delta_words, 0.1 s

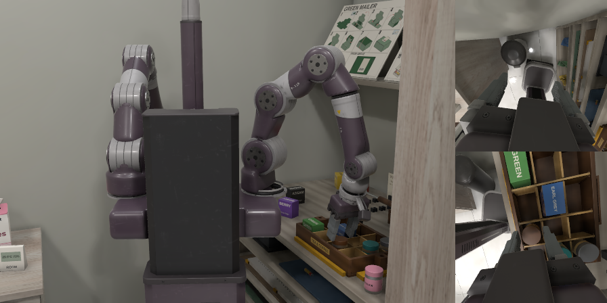R 306 523 1266, -11 94 31, 94 0 35, 49. L -259 472 1695, 0 100 0, 100 0 2, 94. Base. Camera 605, 0 22 97, 100 1 0

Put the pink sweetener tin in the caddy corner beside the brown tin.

R right 4 up 27 near 5 tipnear 2 cw 8 tipleft 3 L left 1 tipaway 0 B500500500
